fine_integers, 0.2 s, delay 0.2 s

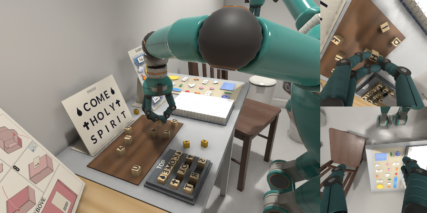R 328 -216 1043, 0 0 -100, 0 100 0, 126, tips 0 -75 146, 12 74 147, -12 74 147. L 506 304 847, 1 0 -100, -78 -62 -1, 0, tips 0 15 146, 12 -14 147, -12 10 130. Base. Camera 195 842 1223, 43 -77 -47, -88 -47 -4
32776,-21627,104321,5,31405,-20,12610,0,-7490,14558,1152,7364,14673,-1151,7364,14673,50577,30399,84707,-28268,13596,-74,0,0,1467,14606,1152,-1398,14667,-1152,971,13050,0,0,0

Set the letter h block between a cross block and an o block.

32778,-21583,104313,4,31402,-29,12610,0,-7487,14560,1151,7360,14675,-1152,7360,14675,44135,35548,85063,-27455,15051,-183,0,0,645,14290,1151,-587,14456,-1152,1086,12981,-9,-6,1
